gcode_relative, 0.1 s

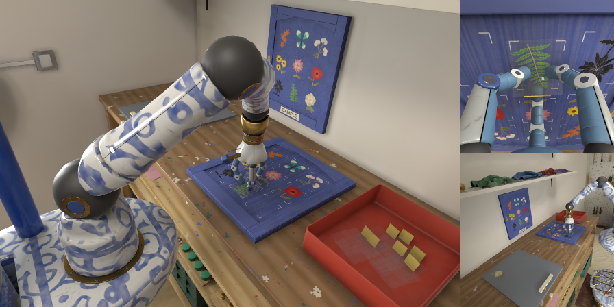R 501 55 33, 0 1 -100, 52 86 1, 25, tips 0 -19 147, 18 11 147, -18 11 147. Base. Camera 10 -493 593, 51 68 -53, 81 -59 3

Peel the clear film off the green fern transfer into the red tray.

G91 G1 X1.4 Y0.2 Z0.0 A0.0 B0.0 C0.0 S16.5
M100 (thumb) 0.0 1.4 0.0
M100 (index) -1.3 -2.0 0.0
M100 (middle) 1.0 -1.5 0.0
